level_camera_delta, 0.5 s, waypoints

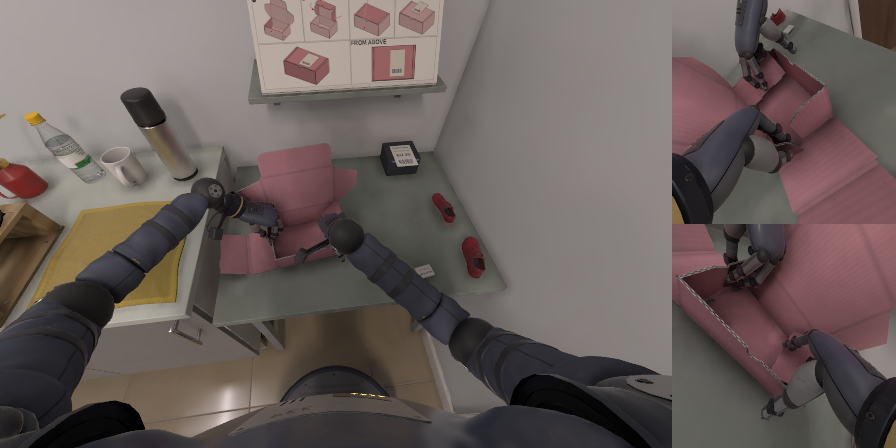R -9 616 389, 14 99 10, -42 -3 91, 96, tips 15 -12 123, 23 102 126, 7 104 126, -9 40 66, -21 39 60. L -196 632 417, 0 100 4, -99 1 -14, 0, tips 13 -37 124, 23 -49 125, 7 -51 124, -10 -43 55, -22 -42 51. Base. Head -3 54. Camera 672, 0 81 59, 100 0 0

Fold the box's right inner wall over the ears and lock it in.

R496505521499507499500t500501500i500504499m497499500r499500500l500500500 L497514501497499500500t504481493i498508497m499507496r500501501l501500500 B500500500 E499500
